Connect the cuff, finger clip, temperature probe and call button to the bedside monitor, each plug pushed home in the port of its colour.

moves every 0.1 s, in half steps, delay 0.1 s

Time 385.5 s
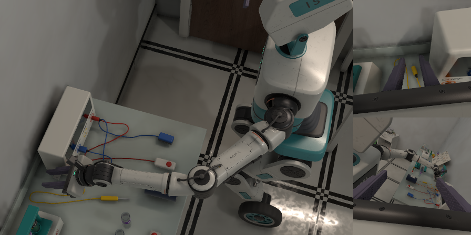C562 R549830530482533407404474509128e571879617 L404925417422561517521500598036e531879397

hold
L499520499499500501491
L499542499
L499554501500502500500
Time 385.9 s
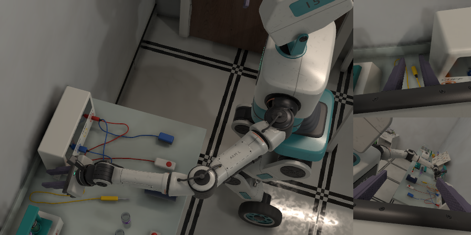C562 R549830530482533407404474509128e571879617 L404927417422560517521500598036e531880397

L499550501
L500540500
L500528500
L501514499
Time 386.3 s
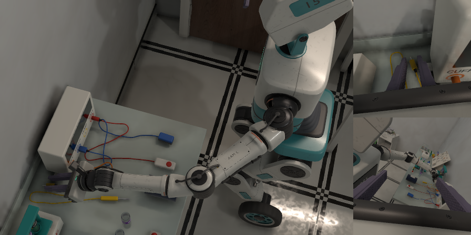C562 R549830530482533407404474509128e571879617 L404937417422560518522500598027e531884399

hold
L500500500
hold
L500500500500500500473
